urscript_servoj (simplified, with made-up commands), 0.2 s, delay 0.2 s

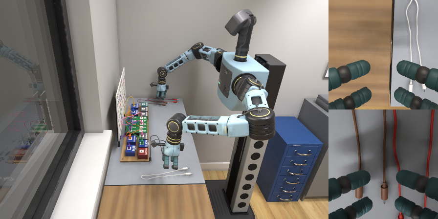R joints 89 76 -121 85 -86 58 -67, 420 -482 30, -1 2 -100, -26 -96 -1, 26, tips 19 -21 109, 19 21 109, -19 21 109, -19 -21 109. L joints 107 81 -121 112 -97 70 -58, 435 379 135, 12 0 -99, 0 -100 0, 27, tips 19 22 109, 19 -21 109, -19 -22 109, -19 21 109. Torso joints 739. Base. Camera 524 1174 854, -7 -87 -48, -100 6 4
right: servoj([1.5486, 1.3262, -2.1072, 1.4893, -1.5080, 1.0171, -1.1619])
right: rq_move(196)
right: set_thumb([0.019, -0.021, 0.109])
right: set_index([0.019, 0.021, 0.109])
right: set_middle([-0.019, 0.021, 0.109])
right: set_ring([-0.019, -0.021, 0.109])
left: servoj([1.8666, 1.4154, -2.1165, 1.9500, -1.6894, 1.2141, -1.0189])
left: rq_move(194)
left: set_thumb([0.019, 0.022, 0.109])
left: set_index([0.019, -0.021, 0.109])
left: set_middle([-0.019, -0.022, 0.109])
left: set_ring([-0.019, 0.021, 0.109])
set_torso([0.739])
set_base([0.000, 0.000, 0.0000])

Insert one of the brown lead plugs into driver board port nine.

right: servoj([1.5429, 1.3217, -2.1105, 1.4857, -1.5133, 1.0074, -1.1573])
right: rq_move(198)
right: set_thumb([0.019, -0.020, 0.109])
right: set_index([0.019, 0.020, 0.109])
right: set_middle([-0.019, 0.020, 0.109])
set_base([0.000, 0.000, 0.0001])
